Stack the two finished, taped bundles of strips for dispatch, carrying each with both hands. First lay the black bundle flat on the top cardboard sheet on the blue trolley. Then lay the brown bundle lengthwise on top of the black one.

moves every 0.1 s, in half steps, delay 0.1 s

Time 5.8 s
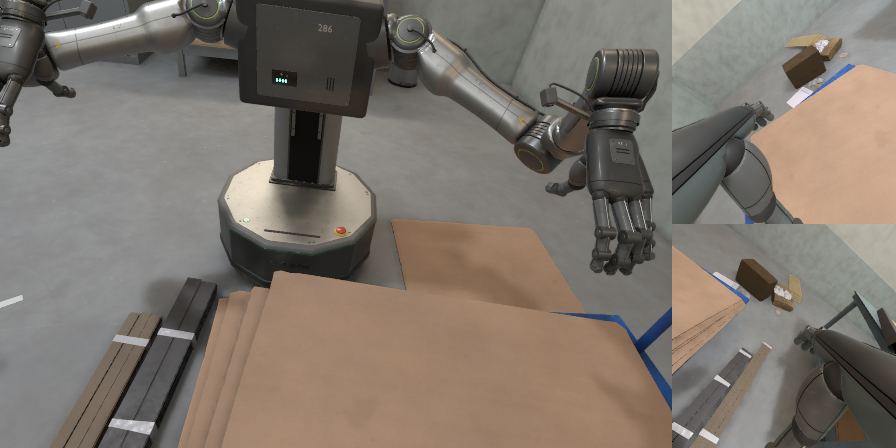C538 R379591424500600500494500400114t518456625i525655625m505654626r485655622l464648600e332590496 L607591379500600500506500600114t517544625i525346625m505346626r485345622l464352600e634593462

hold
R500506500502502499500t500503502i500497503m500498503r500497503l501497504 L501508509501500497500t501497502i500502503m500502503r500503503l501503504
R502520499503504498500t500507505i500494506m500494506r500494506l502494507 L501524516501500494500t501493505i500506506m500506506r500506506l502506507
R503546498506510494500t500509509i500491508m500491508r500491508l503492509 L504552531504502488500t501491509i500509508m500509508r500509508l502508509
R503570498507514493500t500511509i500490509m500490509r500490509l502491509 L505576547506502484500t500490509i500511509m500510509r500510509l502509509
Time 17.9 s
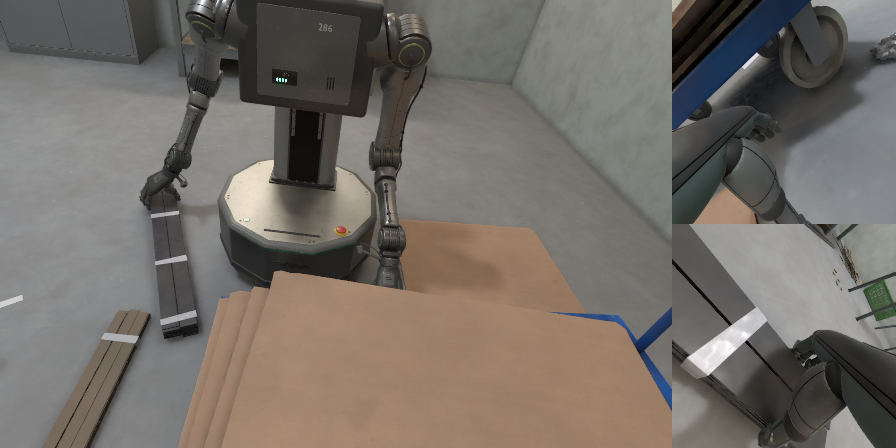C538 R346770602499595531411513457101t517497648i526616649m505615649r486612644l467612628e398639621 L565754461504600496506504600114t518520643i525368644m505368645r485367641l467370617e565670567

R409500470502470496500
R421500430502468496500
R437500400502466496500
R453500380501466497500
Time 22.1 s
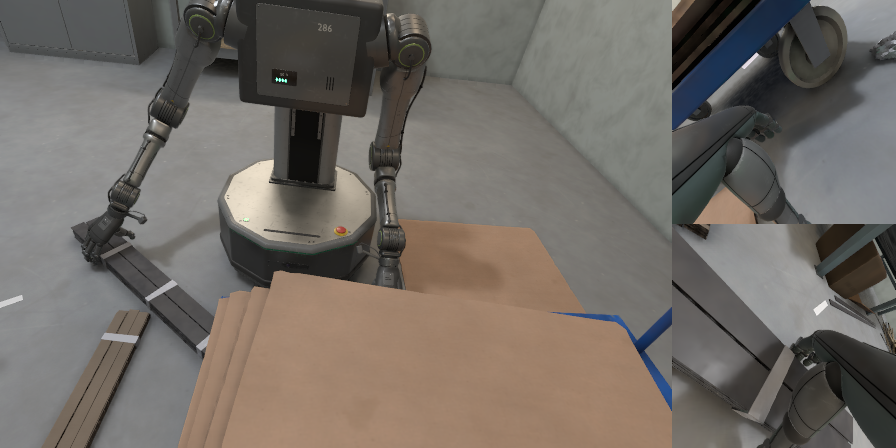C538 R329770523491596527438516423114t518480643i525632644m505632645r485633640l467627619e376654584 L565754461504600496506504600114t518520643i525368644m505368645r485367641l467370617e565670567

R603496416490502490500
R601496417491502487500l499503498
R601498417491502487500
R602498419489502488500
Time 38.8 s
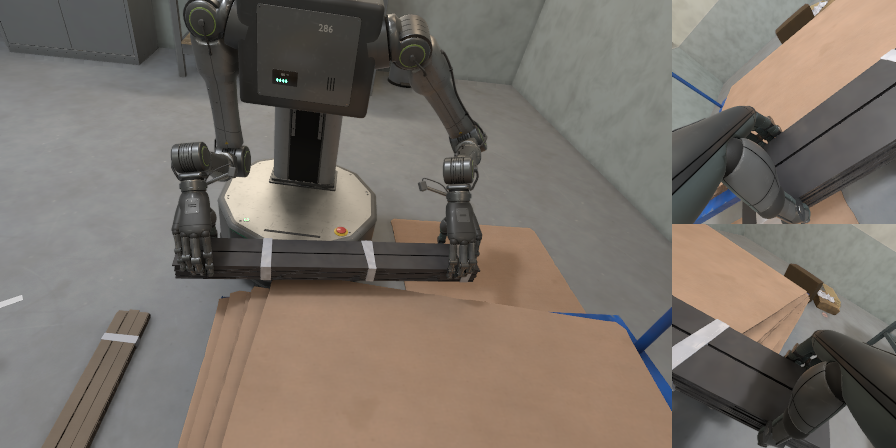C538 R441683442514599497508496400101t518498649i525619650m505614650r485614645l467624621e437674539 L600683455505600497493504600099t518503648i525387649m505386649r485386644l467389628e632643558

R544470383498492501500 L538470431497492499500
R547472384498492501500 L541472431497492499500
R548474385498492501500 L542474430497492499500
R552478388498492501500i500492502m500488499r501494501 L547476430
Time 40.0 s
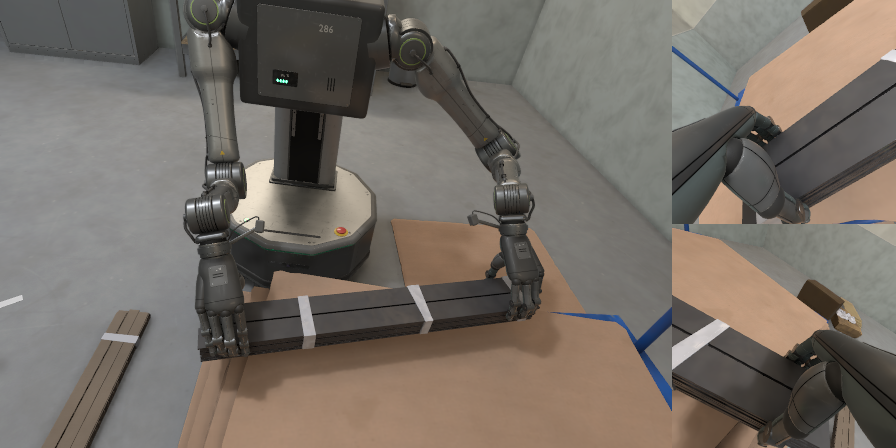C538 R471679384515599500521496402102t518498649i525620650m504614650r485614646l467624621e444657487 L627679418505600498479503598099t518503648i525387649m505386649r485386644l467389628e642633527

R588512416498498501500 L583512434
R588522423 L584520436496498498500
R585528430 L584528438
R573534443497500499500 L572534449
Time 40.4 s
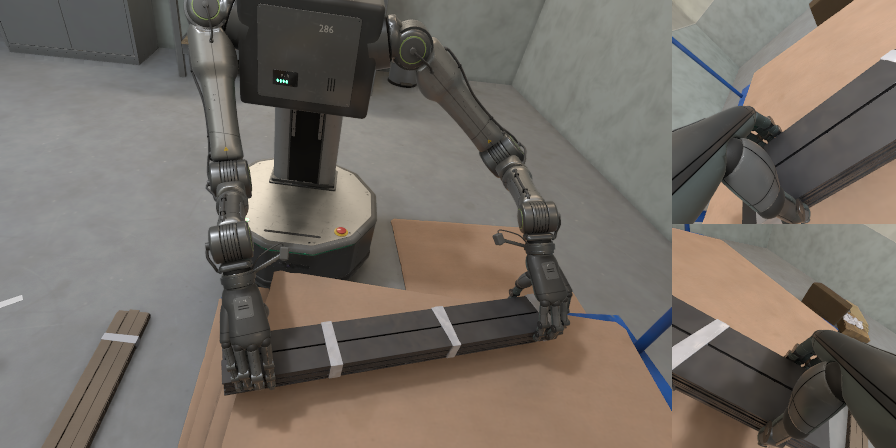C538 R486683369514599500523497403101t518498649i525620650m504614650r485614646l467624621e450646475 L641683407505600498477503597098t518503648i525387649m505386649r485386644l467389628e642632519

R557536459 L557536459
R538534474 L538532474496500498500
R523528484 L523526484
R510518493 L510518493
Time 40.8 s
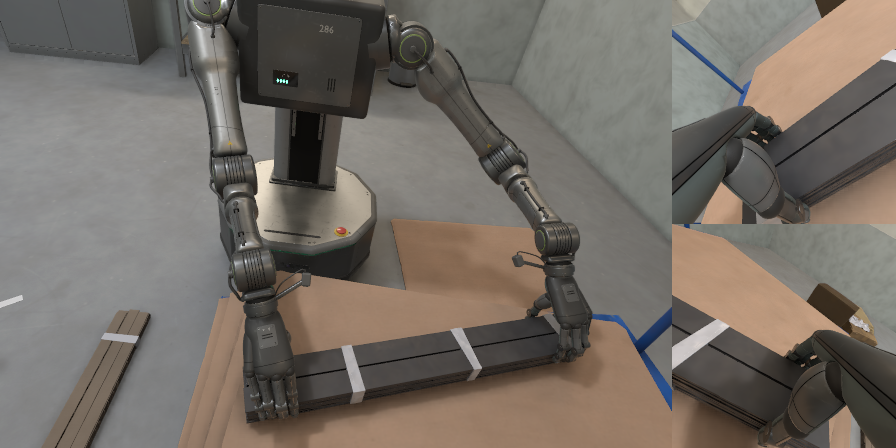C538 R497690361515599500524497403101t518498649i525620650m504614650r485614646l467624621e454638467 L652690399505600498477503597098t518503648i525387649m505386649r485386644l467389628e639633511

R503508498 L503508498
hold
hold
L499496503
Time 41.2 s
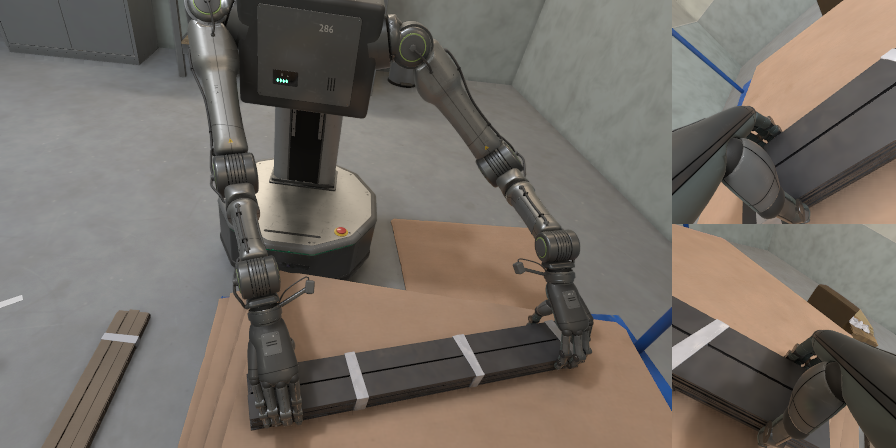C538 R499693360515599498524495403102t518497649i525619650m504614650r485614646l467624621e455636466 L654694398506600497477505597099t518503648i525387649m505386649r485386644l467389628e638635510

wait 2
R499506503t500513502i500496501m500494500r500498500 L499502503t499485501i500508501m500504500r500503500
R499504503t499500500i500499500m500500501r500500501 Lt500501500i500501500m500501500r500501500
Rt500499500i500501500m500501500r500501500l500501500 L499500503i500499500m500499500r500499500l500499500
R498502504l500501499 L499498503
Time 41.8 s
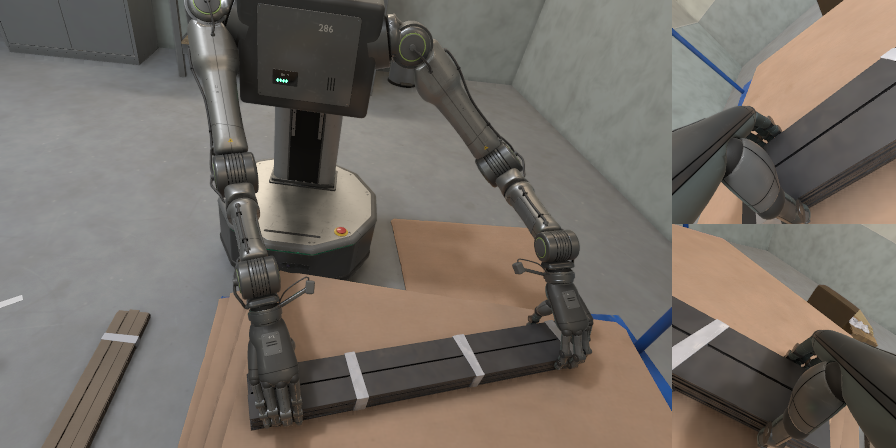C538 R499693360515599498524495403103t518496649i525619650m504614650r485615646l467624621e455636465 L654694398506600496477505597100t518504648i525387649m505386649r485386644l467389628e637635510

R498500504t500500501i500502500m500501500r500501500l500501499 L499496503t500499500i500499500m500499500r500498500l500498499
R498496504i500501500m500501500r500502500l500503498 L498492501t500500501i500499500m500499500
R497484502t500496500i500507497m500505500r500504500l500505497 L498482501t500503500i500496500m500494500r500495500l499494497
R494470502t501491497i500509495m500513498r500510498l499510493 L498466504499500498500t500507499i500491499m500491500r500493500l500492496
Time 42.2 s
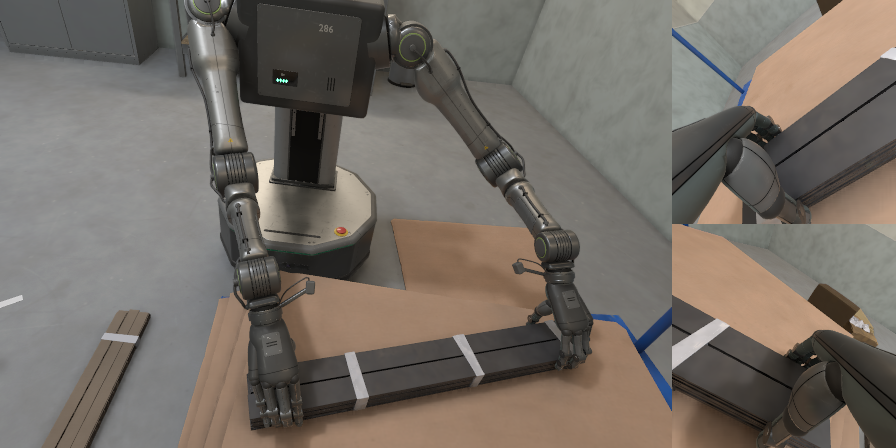C538 R499693360515599499523496403109t517493648i525623649m504616650r485617646l468623622e455636465 L654694398506600497477505597104t518506648i525384649m505384649r485384644l467389628e638635510

R484440501501504497500t501486494i500513493m500515496r500513496l499512491 L495438511497500492500t500510497i500490498m500490499r500490499l499484492
R466414504502508496500t500490495i500507495m501510496r500510496 L489412522496500483500t500512496i500490497m500490497r500489497l500488494
R440402507506514494500t499496498i500502499m501503498r500506497l499504496 L478402546496502473500t500509496i500493497m500493497r500491497l498487492
R414406512508520494500t501500500i500498501 L468404570496502466500t500504498r500495498l499494496
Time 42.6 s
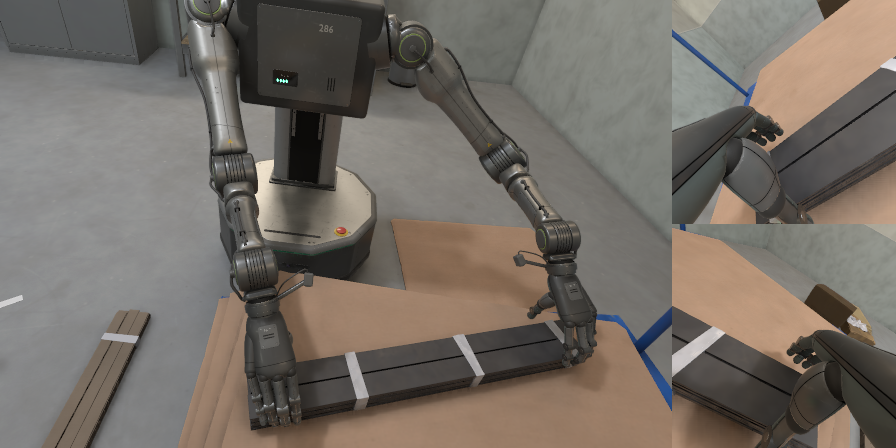C538 R497686360516599499521496402114t518480643i525635642m504631646r485630642l467635614e454637466 L653686399510599496477507597114t518516645i525373647m505373648r485373643l467377622e641632512

R397430519513528494500t500500499l500499501 L460428597500504464500t500500499i500499499
R389456525515532494500t500500499i500497502 L455452615504504466500t501499500
R387484526517534496500l499501499 L453480626508504473500t500499500
R389504529518534498500l500499501 L453500631513504479500
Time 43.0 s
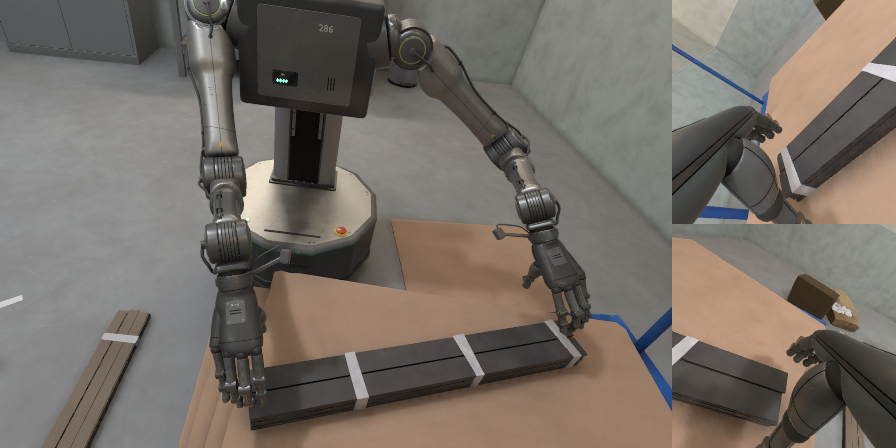C538 R482673363519598502507501400114t518480643i525632644m505631646r485632641l467634615e446641467 L648673413529595494481512597114t518519643i525369645m505369646r485368641l467374620e646628525

R396520532519534499500l500498502 L453518631515504487500t499500500
R400532534519534499500l500497502 L452530629518504490500
R404542536520534501500l500497502 L452540625519504497500
R407550537520534501500l500498502 L449548621519504499500
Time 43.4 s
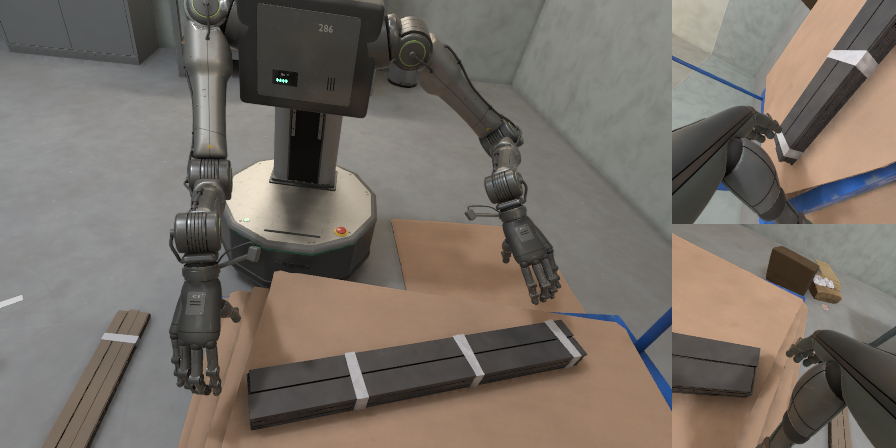C538 R464675368522597508488511401114t518480643i525631645m505631646r485632641l467632616e437645469 L641674434539592499484508598114t518519644i525369645m505369646r485368641l467373620e646629541

R409556540519534504500 L447554618519504504500
R410562542521534505500 L448560615522504507500
R412566545522536507500 L446566609521504510500
R410572546520536508500 L444570606521504513500
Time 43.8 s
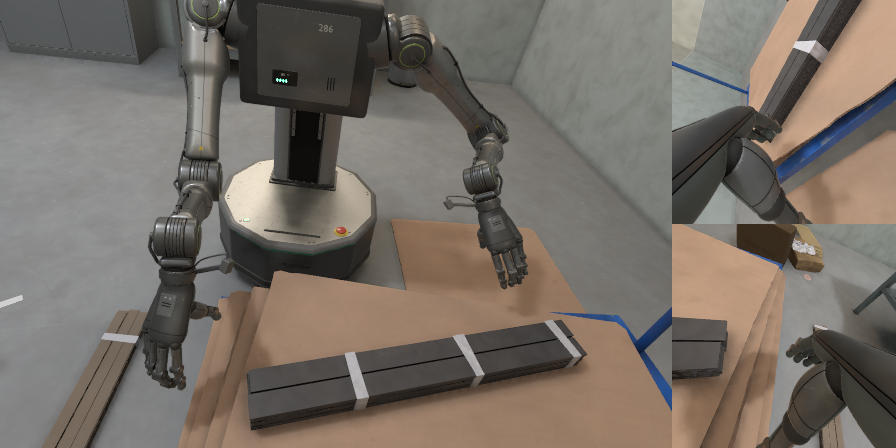C538 R449685374523596515468522408114t518481643i525631645m505631646r485632641l467629618e430648473 L632683454538592508486497599114t518519644i525369645m505369646r485368641l467373620e641633555

R409576552520538508500 L439574599519506514500
R407580556521538510500 L436576591518506517500
R407580558521540510500 L434580581516508520500
R406580561521540513500 L432582570515508522500
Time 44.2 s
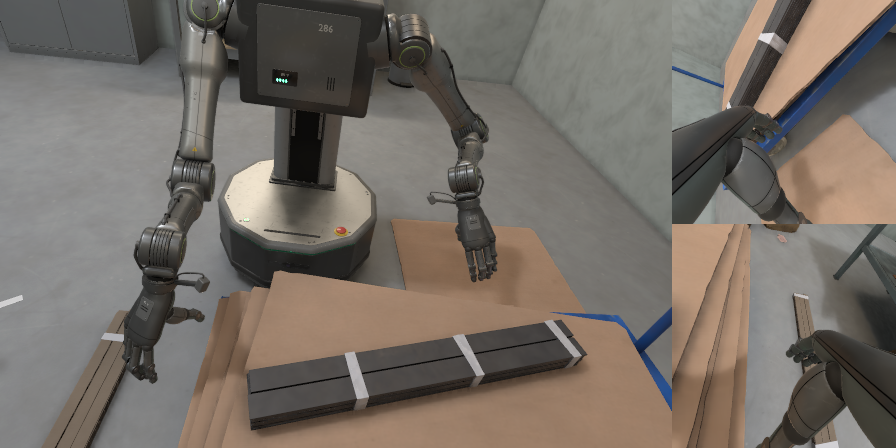C538 R434697383523595521448530420114t518481643i525631645m505631646r485632641l467629618e424652477 L622695471532593517490486598114t518519644i525369645m505369646r485368641l467373620e631640569

R406580564519540514500 L430580557510508522500
R408578567519540514500 L427578545507508522500
R407576570517540515500 L425578529503508522500
R408574572518540517500 L424576516501508523500
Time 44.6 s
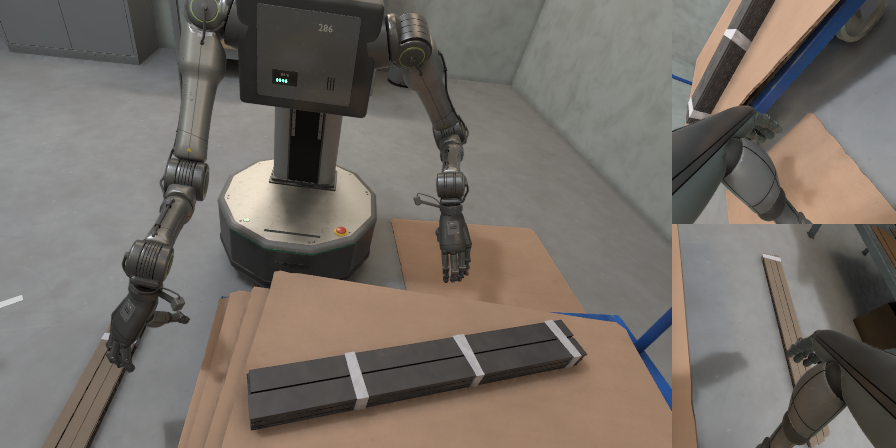C538 R418711393522594527429534439114t518481643i525631645m505631646r485632641l467629618e418655482 L610709482521595522497478597114t518519644i525369645m505369646r485368641l467373620e618647578

R408572574517540518500 L421572501497510524500
R406568576515538519500 L419570487493510522500
R407564580513538520500 L416566475489508522500
R406562583512538521500 L413564465485508520500
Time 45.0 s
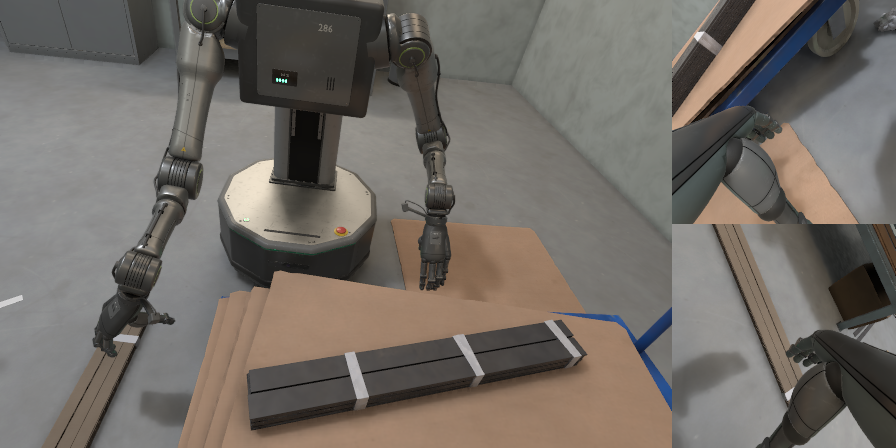C538 R402723406520593531414532461114t518481643i525631645m505631646r485632641l467629618e413657486 L596722483510597521506478597114t518519644i525369645m505369646r485368641l467373620e604655580

R406558583510536522500 L412562456482506520500
R406556586507536522500 L412560449479506519500
R409554583506534523500 L414558445476504518500
R412552584505532521500 L416556448477504516500
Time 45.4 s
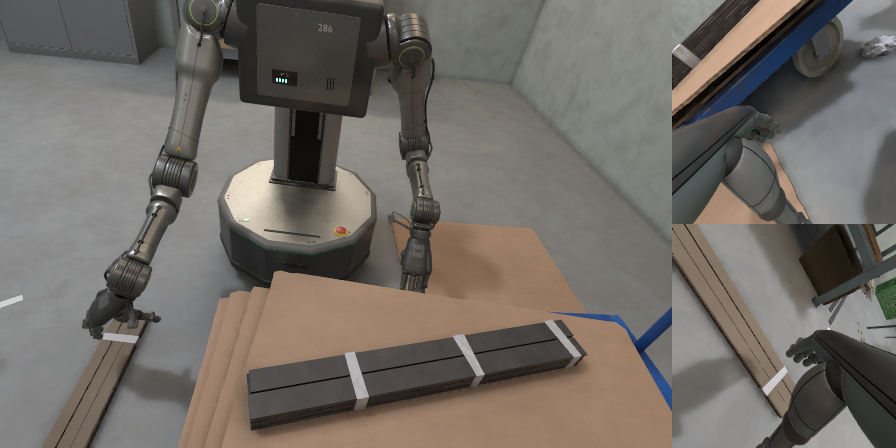C538 R386734419516593533404523482114t518480643i525631645m505631646r485632641l467629618e408659491 L581733476500599512512488599114t518519644i525369645m505369646r485368641l467373620e589662578

R424548573503526519500 L426550456478502515500
R436542563501520516500 L439544467483500511500
R455530545501514512500 L457532479488498508500
R471520529500510507500 L471522489492498506500
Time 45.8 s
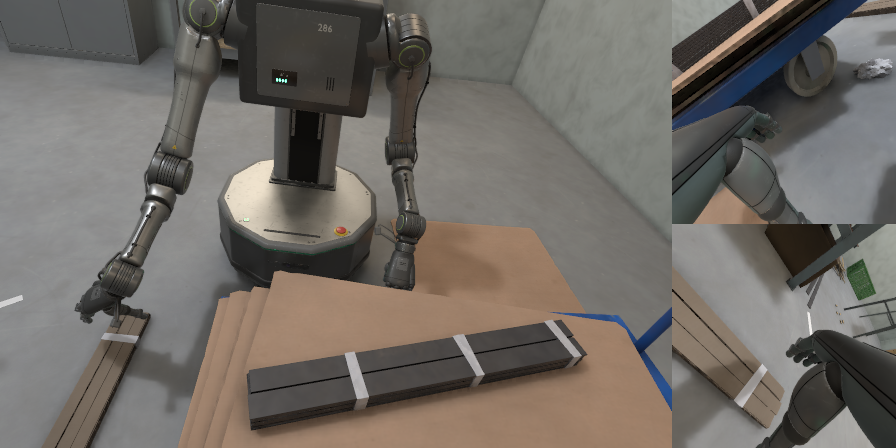C538 R372742432511594532401512499114t518481643i525631645m505631646r485632641l467629618e403661497 L568742467491600500514501599114t518519644i525369645m505369646r485368641l467373620e578666573

R484510516 L484510494
hold
R498500504501500502500
hold
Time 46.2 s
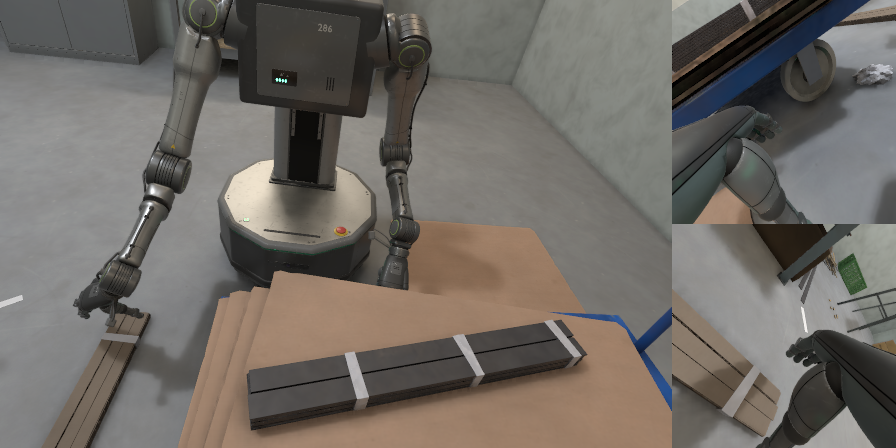C538 R369745436510594532400509503114t518481643i525631645m505631646r485632641l467629618e401661498 L564745465489599496513505599114t518519644i525369645m505369646r485368641l467373620e574667573

R500498500
hold
hold
hold
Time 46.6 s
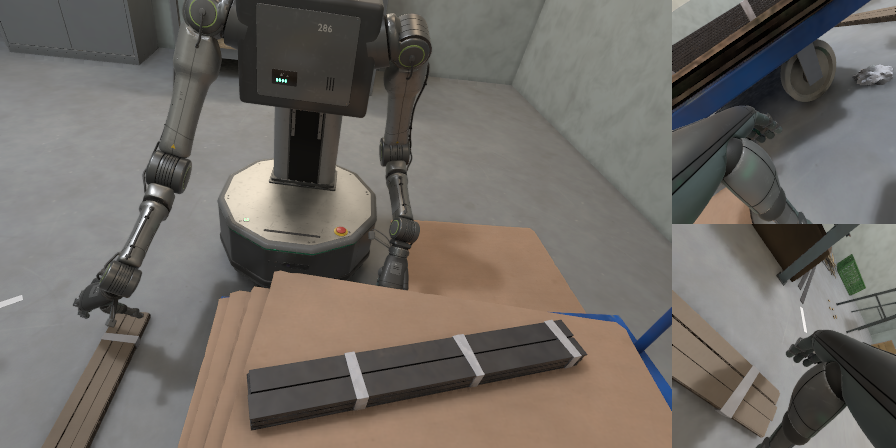C538 R368745436509594532400509503114t518480643i525631645m505631646r485632641l467629618e402661498 L564745465489599496513505599114t518519644i525369645m505369646r485368641l467373620e574667573

hold
hold
L501498502
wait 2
R501502502 L500504500
R501516502e500516500 L500518500e499516498
R500534500e502534499 L500536500e499534498
R500552500e501548497 L500552500e499550498
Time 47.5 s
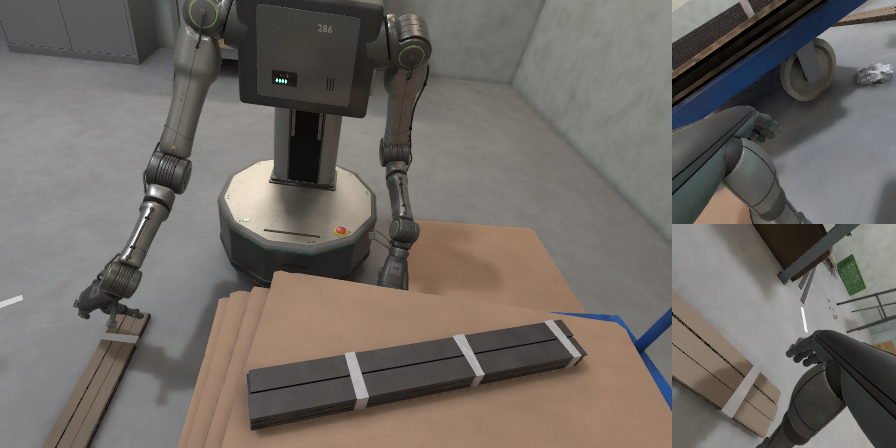C538 R368747436509594532400509503114t518480643i525631645m505631646r485632641l467629618e402661498 L564747465489599496513505599114t518519644i525369645m505369646r485368641l467373620e574668572

R500558500e502552496 L500560500e499556498
R500558500e501554497 L500558500e499556498
R500548500e499556503 L500548500e501554502
R500530500e499542506 L500530500e501540504
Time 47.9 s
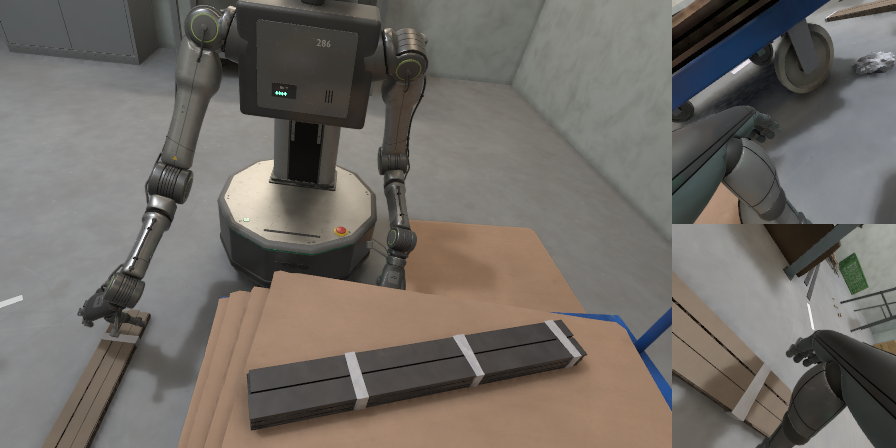C538 R368757436509594533400509503114t518480643i525631645m505631646r485632641l467629618e402669497 L564757465489599496513505599114t518519644i525369645m505369646r485368641l467373620e574676572

hold
hold
R500498500
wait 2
R500508500499500503500
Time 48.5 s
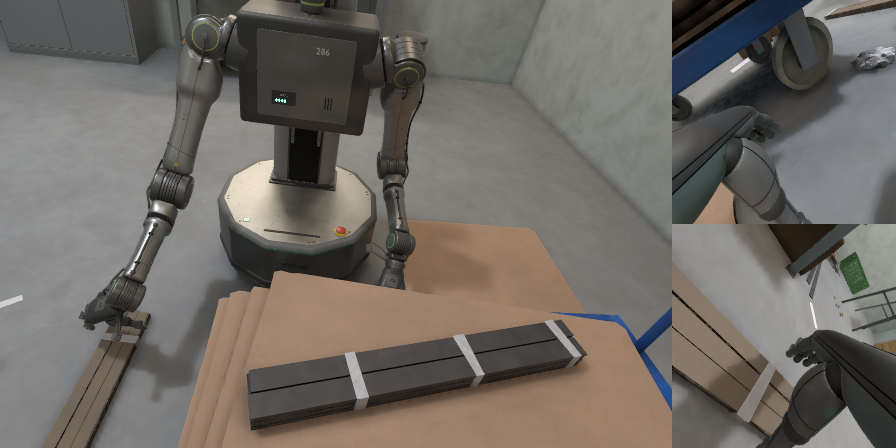C538 R368760436509594532400509503114t518480643i525631645m505631646r485632641l467629618e402675498 L564760465489599496513505599114t518519644i525369645m505369646r485368641l467373620e574681573

R500518500t500501501i500497501m500498501r500498501l500499501
R502534499499500503500t500505503i500494503m500494503r500495503l500495503
R502544499499500503500t500508504i500491504m500491503r500492504l500493505
R502550499499500503500t500510504i500490503m500489502r500490503l500492505
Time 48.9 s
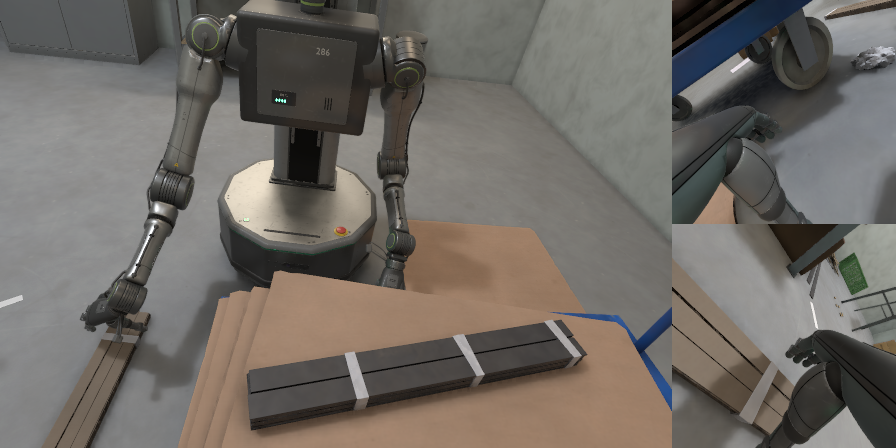C538 R368762436508594532400507503114t518482644i525628646m505629647r485630642l467627619e402674496 L564760465489599496513505599114t518519644i525369645m505369646r485368641l467373620e574681572

R502546499t500511503i500490502m500489501r500489501l500492504
R501536502t500510501i500491500m500490500r500489500l500493504
R500524500i500492500m500490500r500490500
Rt500504499i500499500m500495500r500490500
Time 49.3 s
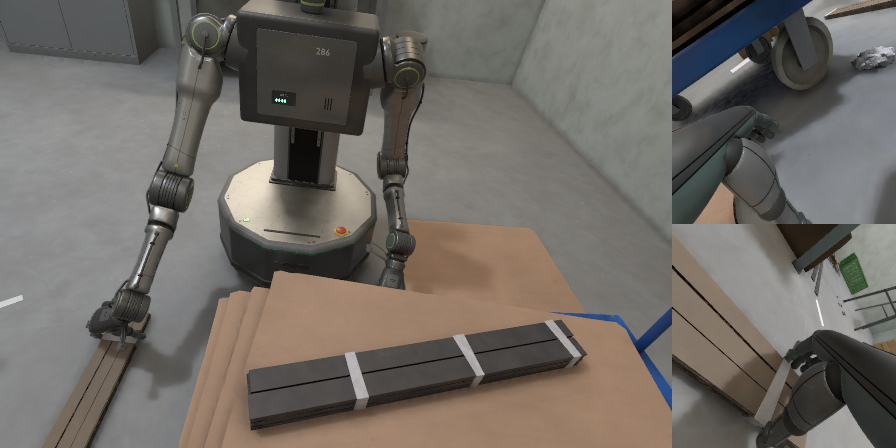C538 R368770436507594533400506503102t518495649i525615649m505615649r485616645l467617625e404671489 L564760465489599496513505599114t518519644i525369645m505369646r485368641l467373620e574681572

Rt499500500i500499500m499500500r500495500l500498501
R501502502t501512502i500494501m500499500r500499500l500495502
Rt501523502i500488501m500495500r500497500l500494502
Rt501531501i500485501m500492500r500496500
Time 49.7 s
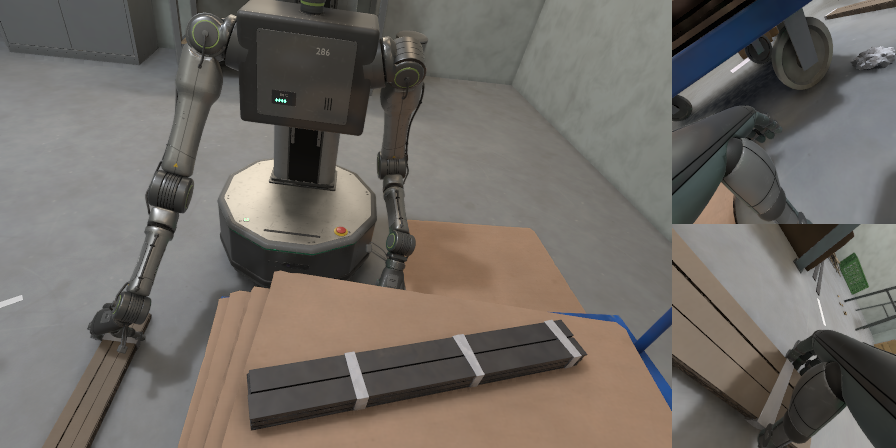C538 R368772435507594532400506503098t517496648i525612649m505612649r485609645l467613627e405670487 L564760465489599496513505599114t518519644i525369645m505369646r485368641l467373620e574681572

Ri500485501r500495500
Ri500483500m500491499r501494500l500499501
Rm500491500
hold
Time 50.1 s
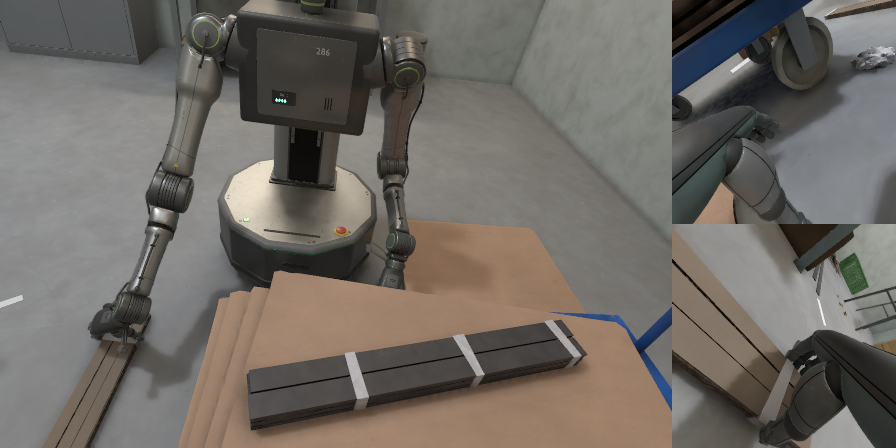C538 R369772435507594532400506503093t517500649i525610649m505611649r485609644l467609629e405670487 L564760465489599496513505599114t518519644i525369645m505369646r485368641l467373620e574681572

R498500504
R489500519500498500500
R478500542
R461500577500494500500
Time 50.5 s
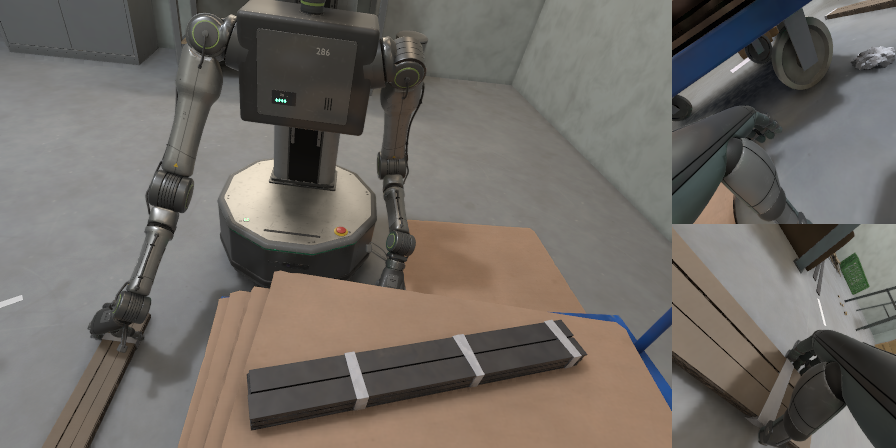C538 R368772436507594532400506503093t518499649i525610649m505610649r485609644l467608629e405671488 L564760465489599496513505599114t518519644i525369645m505369646r485368641l467373620e574681572

R448502605500492500500
R441502627501490502500
R437502635501490502500
R438502641501490502500
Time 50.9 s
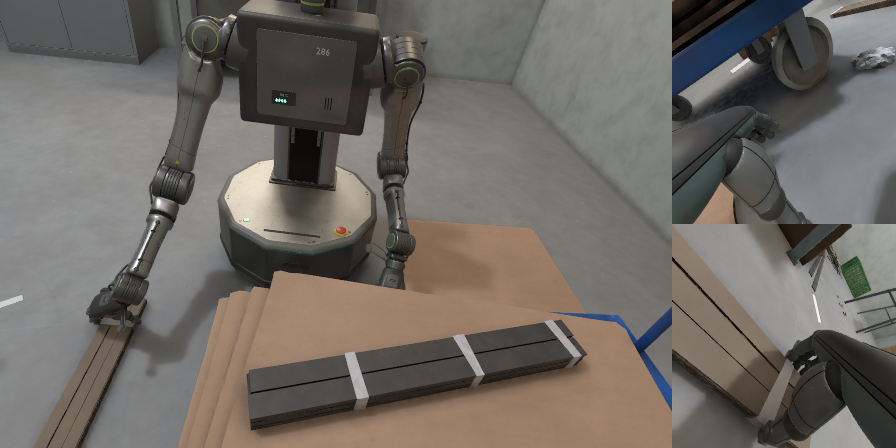C538 R360772452505594533400506498093t519499649i525610649m505610649r485608644l467608629e399679508 L564760465489599496513505599114t518519644i525369645m505369646r485368641l467373620e574681572

R438500644500490500500
R442502646500488500500t498529500r500495500
R444502646498488501500
R449502646499488503500
